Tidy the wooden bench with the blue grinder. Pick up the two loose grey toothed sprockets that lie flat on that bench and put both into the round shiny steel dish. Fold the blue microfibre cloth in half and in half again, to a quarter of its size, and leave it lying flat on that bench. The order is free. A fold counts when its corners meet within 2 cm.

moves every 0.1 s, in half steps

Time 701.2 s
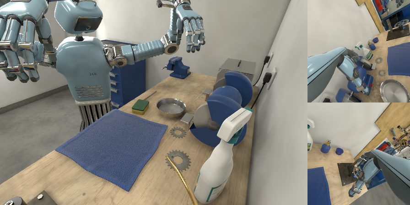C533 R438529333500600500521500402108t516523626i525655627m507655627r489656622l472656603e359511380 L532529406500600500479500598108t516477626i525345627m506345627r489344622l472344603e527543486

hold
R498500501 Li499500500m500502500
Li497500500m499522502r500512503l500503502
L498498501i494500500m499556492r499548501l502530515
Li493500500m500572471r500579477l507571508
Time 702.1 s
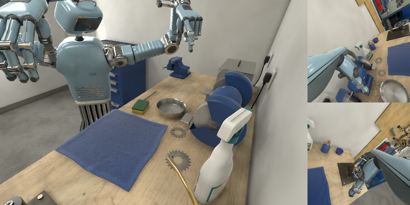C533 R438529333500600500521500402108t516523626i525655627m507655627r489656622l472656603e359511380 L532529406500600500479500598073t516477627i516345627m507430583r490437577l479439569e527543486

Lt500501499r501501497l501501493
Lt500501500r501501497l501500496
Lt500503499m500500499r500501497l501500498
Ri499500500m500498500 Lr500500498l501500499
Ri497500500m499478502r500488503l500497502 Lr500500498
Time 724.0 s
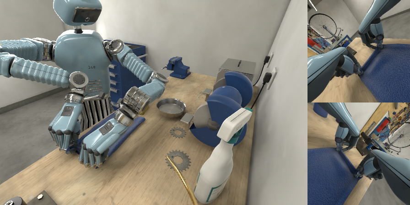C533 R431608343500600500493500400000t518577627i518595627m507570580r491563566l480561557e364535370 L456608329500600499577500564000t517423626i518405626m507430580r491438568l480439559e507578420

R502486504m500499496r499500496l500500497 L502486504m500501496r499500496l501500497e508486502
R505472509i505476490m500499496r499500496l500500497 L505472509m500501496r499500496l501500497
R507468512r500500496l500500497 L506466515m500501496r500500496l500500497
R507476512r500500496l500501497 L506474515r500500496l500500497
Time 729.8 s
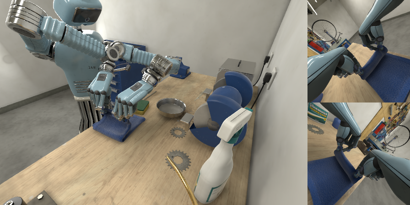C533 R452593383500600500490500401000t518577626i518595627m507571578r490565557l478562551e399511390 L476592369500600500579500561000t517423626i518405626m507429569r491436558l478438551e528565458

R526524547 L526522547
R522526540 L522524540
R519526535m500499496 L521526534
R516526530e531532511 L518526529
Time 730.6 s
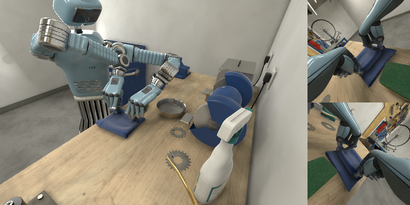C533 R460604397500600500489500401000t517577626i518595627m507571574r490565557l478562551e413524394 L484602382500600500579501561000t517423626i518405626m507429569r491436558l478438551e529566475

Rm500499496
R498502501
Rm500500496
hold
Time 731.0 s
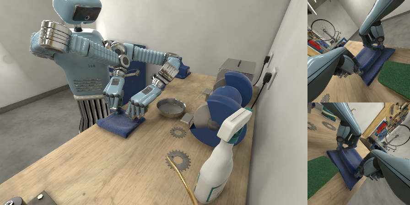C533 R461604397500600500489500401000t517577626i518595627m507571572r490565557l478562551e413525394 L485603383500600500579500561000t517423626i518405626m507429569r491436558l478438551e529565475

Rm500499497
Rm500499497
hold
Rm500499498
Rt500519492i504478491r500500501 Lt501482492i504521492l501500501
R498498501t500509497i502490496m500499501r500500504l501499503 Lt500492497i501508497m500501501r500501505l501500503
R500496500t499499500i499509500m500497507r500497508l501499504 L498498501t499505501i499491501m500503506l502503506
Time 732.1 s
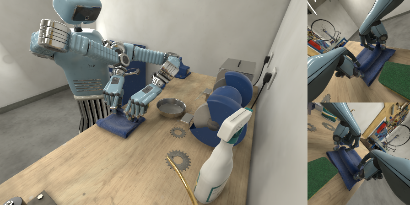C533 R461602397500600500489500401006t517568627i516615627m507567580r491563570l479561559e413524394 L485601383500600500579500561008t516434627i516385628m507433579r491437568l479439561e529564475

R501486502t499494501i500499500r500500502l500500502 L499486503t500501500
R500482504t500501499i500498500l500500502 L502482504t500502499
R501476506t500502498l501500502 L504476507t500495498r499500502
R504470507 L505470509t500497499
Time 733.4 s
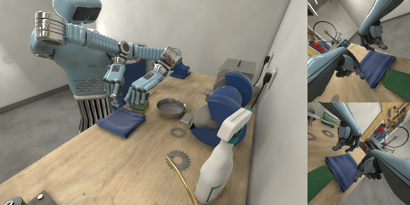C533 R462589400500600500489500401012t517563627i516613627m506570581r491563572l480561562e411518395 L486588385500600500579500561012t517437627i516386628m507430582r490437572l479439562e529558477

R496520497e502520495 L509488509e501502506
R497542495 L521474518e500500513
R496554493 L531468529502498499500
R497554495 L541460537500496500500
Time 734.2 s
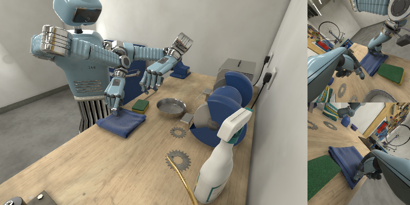C533 R461606398500600500490500401012t517563627i516613627m506570581r491563572l480561562e414528393 L502575400500600499576501565012t517437627i516386628m507430582r490437572l479439562e528561487

R498512501t500503500i501495500m501499498r500500498l500500499 L566466562502496499500
R498510501t500506499i501491499m501499496r500499496l500500497 L568468563502496499500
Rt500508499i501490499l501500496 L571470564502494499500
R500504500m500499496r500500496 L574472565504494500500e495492521
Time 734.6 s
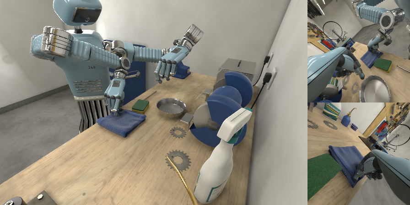C533 R461607398500600500489500401005t518566627i517607626m507570580r491562569l480561559e414529394 L517568413500600498573501568012t517437627i516386628m507430582r490437572l479439562e526564492

R500494500t499507499i500494500m500499496r500500496l501500497 L572474566504496500500e497472524
R497482499t499505499i500496500m500499496r500500496l500500497 L568476563502496499500e496466527
R497460499t499503500i500498500m501499496r499500496l500500497e491464505 L564478559502496499500e495460528
R498440496t499502501m501499496r499500497l500500497 L555480552504496498500e497454524
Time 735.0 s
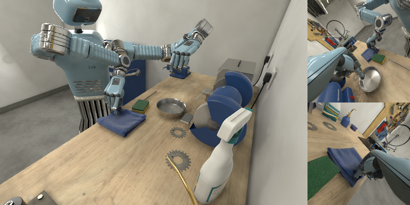C533 R461602398500600500489500401000t518571626i517603626m507569579r491562564l479561556e413525394 L533563427499600499571502571012t517437627i516386628m507430582r490437572l479439562e525558498

R495436496t498501502r499501498l500500499e482450505 L542486539e495460516
R493442492t497493501i499510501m500501503r500500504l500500503e481452506 L527492524501498497500e500476509
R497466495t497490500m500502502e489470506 L513496511
R499490498m501502501e496490502
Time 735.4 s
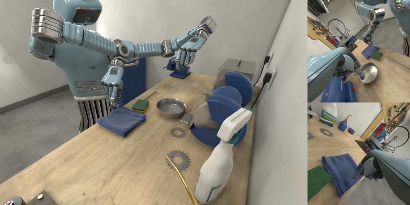C533 R461591397500600500489500401003t518570628i516611627m506568581r491562567l479561557e409516395 L539561433500600499570501572012t517437627i516386628m507430582r490437572l479439562e525553501

Rt498492500m501501501r500500503l501500502
Rr500500503l501500502
Rt499497499l501500502 L498498501
Rt500507498r500501502l501500502
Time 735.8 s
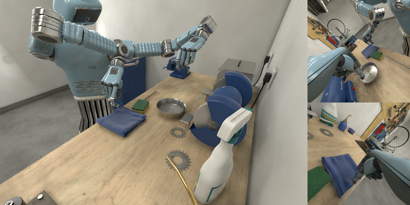C533 R461591396500600500489500401016t516559628i516613627m507571582r491562570l479561560e409516395 L540561433500600500570500572012t517437627i516386628m507430582r490437572l479439562e525553501

Rt500506498l501500502 L498498501
Rr500501501
Rl501500502 L498498501
hold
hold
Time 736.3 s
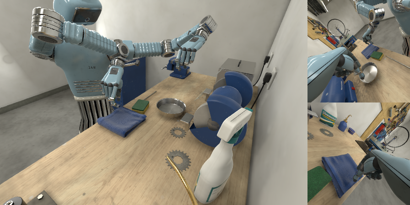C533 R461591396500600500489500401011t517564627i516613627m507571582r491563572l480561562e409516395 L540560433500600500570500572012t517437627i516386628m507430582r490437572l479439562e525553501

Rt498499502i503511500
Rt500511500i503513501
Rt502519497i504513500
Rt502522495i505513499
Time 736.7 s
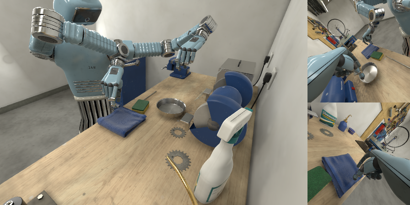C533 R461591396500600500489500401009t518572627i519625628m507570582r491563572l480561562e409516395 L540560433500600500570500572012t517437627i516386628m507430582r490437572l479439562e525553501

Rt502518495i505513499
Rt501512496i504511499
Rt501510496i502508500
Rt501508497i501506500
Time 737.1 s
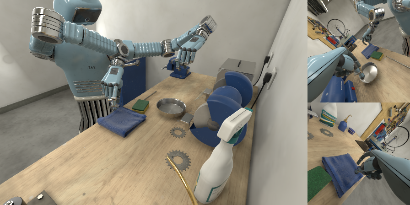C533 R461591396500600500489500401000t521590622i525640627m507570582r491563572l480561562e409516395 L540560433500600500570500572012t517437627i516386628m507430582r490437572l479439562e525553501

Ri500505500
Rt500505497i500503500
Rt500505497
Rt499503498
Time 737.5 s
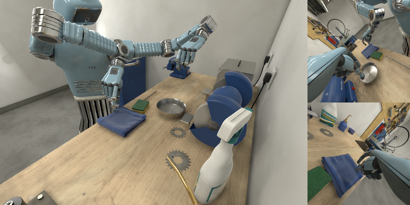C533 R461591396500600500489500401000t522598619i525645627m507569582r491563572l480561562e409516395 L540560433500600500570500572012t517437627i516386628m507430582r490437572l479439562e525553501

R503498496499498498500t499498501
R520494482496486500500t499498501e496484505
R537492464491474500500t499498501
R556498447491470500500
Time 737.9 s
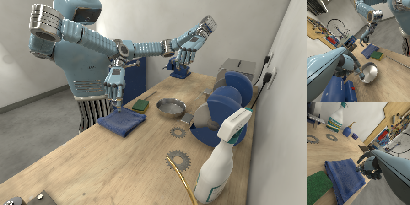C533 R467590391500600496503496400000t521596620i525645627m507569582r491563572l480561562e409513395 L539560433500600500570500572012t517437627i516386628m507430582r490437572l479439562e525552501

R569506435491470500500
R574512430492472498500
R574514430491474496500
R573516429491474496500
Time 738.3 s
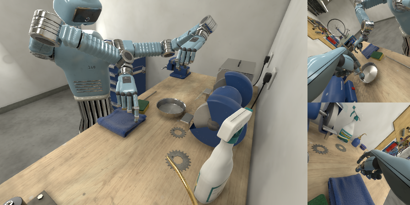C533 R483593375501600490523490403000t521596620i525645627m507569582r491563572l480561562e409518394 L539560433500600500570500572012t517437627i516386628m507430582r490437572l479439562e525553501

R573518429493476495500
R573518429493476495500
R571520430493474495500
R569522431493472495500
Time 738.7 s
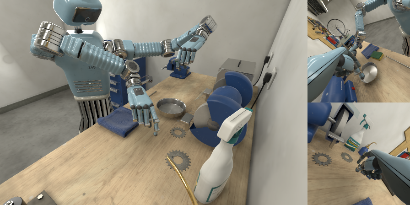C533 R500597359505599487540486410000t521596620i525645627m507569582r491563572l480561562e412526392 L540560433500600500570500572012t517437627i516386628m507430582r490437572l479439562e525553501

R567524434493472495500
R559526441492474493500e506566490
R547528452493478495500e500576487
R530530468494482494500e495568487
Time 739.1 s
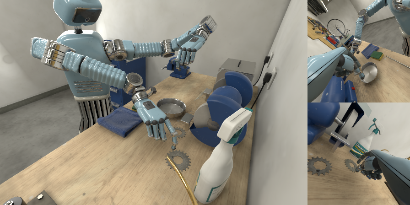C533 R512603348510598484556481419000t521596620i525645627m507569582r491563572l480561562e413540390 L540560433500600500570500572012t517437627i516386628m507430582r490437572l479439562e525553501

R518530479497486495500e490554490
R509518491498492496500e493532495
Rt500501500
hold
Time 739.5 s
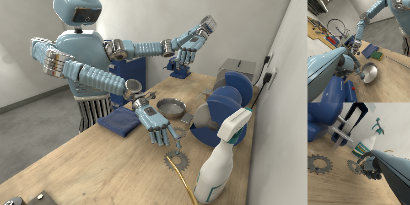C533 R514606346513598483559479422000t521597619i525645627m507569582r491563572l480561562e412547389 L540560433500600500570500572012t517437627i516386628m507430582r490437572l479439562e525553501

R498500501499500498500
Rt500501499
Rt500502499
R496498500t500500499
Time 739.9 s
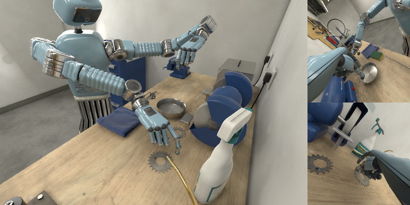C533 R514606346513598483559478422000t521599618i525645627m507569582r491563572l480561562e412547389 L540560433500600500570500572012t517437627i516386628m507430582r490437572l479439562e525553501

R480494497500498500500t500498501
R464490497500494500500
R463496495500494500500t499498502
R473506496500496500500
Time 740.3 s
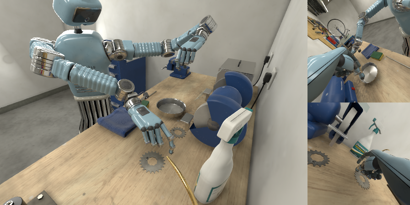C533 R507605345514597483562478424000t521597619i525645627m507569582r491563572l480561562e406544384 L539560433500600500570500572012t517437627i516386628m507430582r490437572l479439562e525553501

R486508499t499500500
Rt500501499
R498500501
Rt500499500
R496498500500502500500t500498501
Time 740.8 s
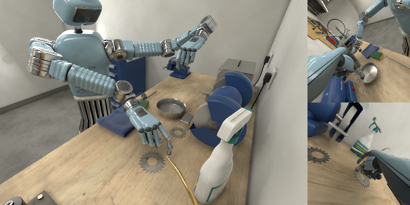C533 R506606345514598483562478425000t521597619i525645627m507569582r491563572l480561562e404544383 L540560433500600500570500572012t517437627i516386628m507430582r490437572l479439562e525553501

R479488502501510502500t499498502
R459478504501520502500
R448484505500524500500t500500501
R448498505500520500500t500501499
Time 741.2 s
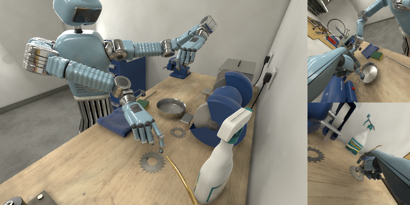C533 R499603346511598482552478418000t521596620i525645627m507569582r491563572l480561562e402540381 L539560433500600500570500572012t517437627i516386628m507430582r490437572l479439562e525553501

R461510503500516500500t500503498
R476518502500512500500t500504497
R488514502t499500500
Rt500498501
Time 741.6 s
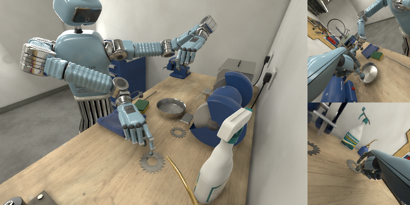C533 R493606346510598480545478414000t521599618i525645627m507569582r491563572l480561562e400541381 L540560433500600500570500572012t517437627i516386628m507430582r490437572l479439562e525553501

hold
Rt500498501
R500502500
R500514500
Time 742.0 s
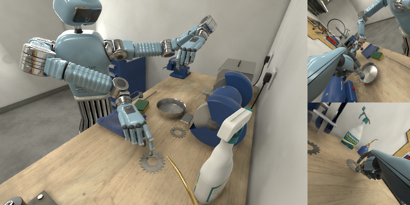C533 R493607346510598481545478413000t521597619i525645627m507569582r491563572l480561562e400541381 L540560433500600500570500572012t517437627i516386628m507430582r490437572l479439562e525553501

R501526497
R502526495
R503522494
R504516491
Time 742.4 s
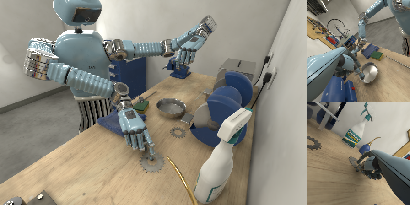C533 R494611345510598480545478414000t521597619i525645627m507569582r491563572l480561562e401545381 L539560433500600500570500572012t517437627i516386628m507430582r490437572l479439562e525553501

R501514490t499498501
hold
R500512496
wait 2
Ri500493501
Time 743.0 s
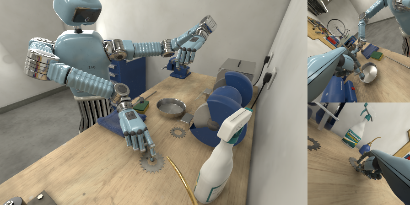C533 R494611344511597480545478414000t521598619i525645627m507569582r491563572l480561562e402546381 L539560434500600500570500572012t517437627i516386628m507430582r490437572l479439562e525553501

Ri501486503
Ri504486503
Ri504486502
Ri503486501
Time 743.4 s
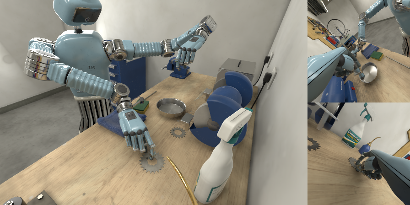C533 R494611343511597480545477414000t521597619i528632630m507569582r491563572l480561562e402546381 L539560433500600500570500572012t517437627i516386628m507430582r490437572l479439562e525553501

Ri502486501
R500514504i502486500
Ri501486500
Ri500487500 L500500500
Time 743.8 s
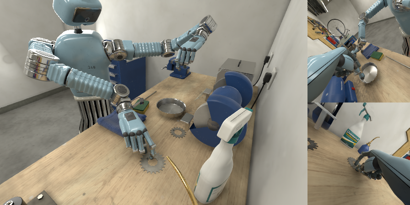C533 R494611342511597479544476413000t521597619i532626629m507568582r491563572l480561562e402546381 L539560433500600500570500572012t517437627i516386628m507430582r490437572l479439562e525553501

L500500500
hold
Rt500497501i498491501
hold
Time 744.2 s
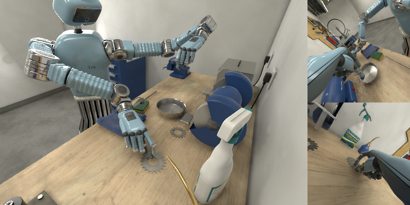C533 R494611343512597479544476414000t521597619i533624629m507568582r491563572l480561562e402546381 L539560434500600500570500572012t517437627i516386628m507430582r490437572l479439562e525553501

R499512507
R499502507t499497501
R498490505i499492501
R499480503
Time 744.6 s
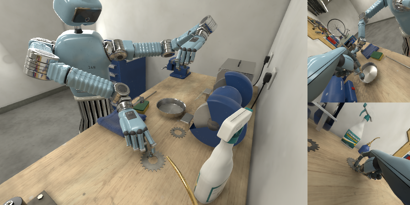C533 R494610343511597480545477414000t522596619i532618629m507568583r491563572l480561562e402545381 L540560433500600500570500572012t517437627i516386628m507430582r490437572l479439562e525553501

R498474501i500494500 L498498501
R498480501
hold
Rt499497501
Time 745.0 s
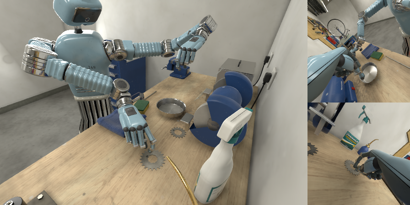C533 R494606344510598481545478413000t522597618i532612629m507567583r491563572l480561562e401542381 L539560433500600500570500572012t517437627i516386628m507430582r490437572l479439562e525553501

hold
Rt499497501
hold
Rt499501500i498511499
Rt500507496i499514500
Ri498514500
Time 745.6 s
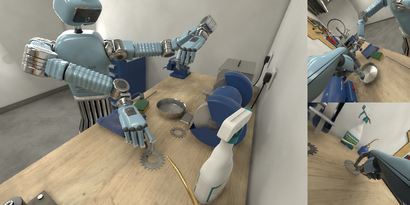C533 R494606343510598481545478413000t522599617i530621629m507568583r491563572l480561562e401542381 L539560433500600500570500572012t517437627i516386628m507430582r490437572l479439562e525553501

Rt500504498i497514499m500501499
Rt500502499i497514498
Rt500501500i496513498
Rt500500501i497509499 L498500501
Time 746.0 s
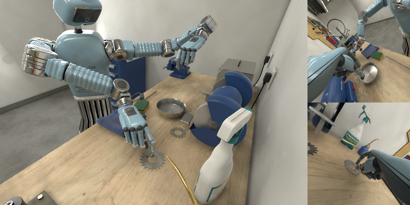C533 R494606343510598481545478413000t523603614i527639628m507569582r491563572l480561562e401542381 L539560433500600500570500572012t517437627i516386628m507430582r490437572l479439562e525553501

Rt499499501i498506499
Rt499497502i499503500
Rt499497502
Rt500499500l500499500
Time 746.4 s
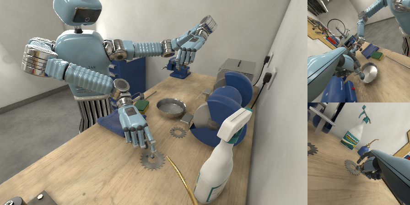C533 R494606344510598481545478413000t522601616i525645627m507569582r491563572l480561562e401542381 L539560433500600500570500572012t517437627i516386628m507430582r490437572l479439562e525553501

Rt500501499
hold
Rt497487507
hold
hold
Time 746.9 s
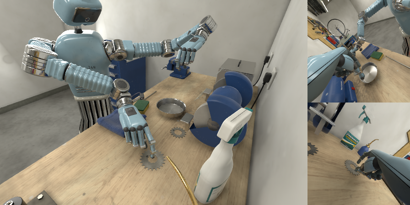C533 R494606344510598481545478413000t522594620i525645627m507568582r491563572l480560562e401542381 L539560433500600500570500572012t517437627i516386628m507430582r490437572l479439562e525553501

hold
hold
Rt498496502
Rt499497501
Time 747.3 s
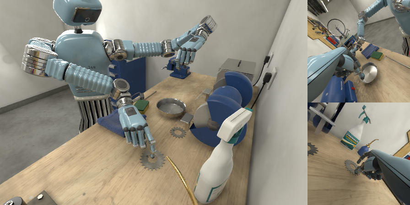C533 R494606344510598481545478413001t521589623i525645627m507569582r491563572l479560562e401542381 L539560433500600500570500572012t517437627i516386628m507430582r490437572l479439562e525553501

hold
Rt499499500
Rt499500500
Rt499499501
hold
Rt499499500
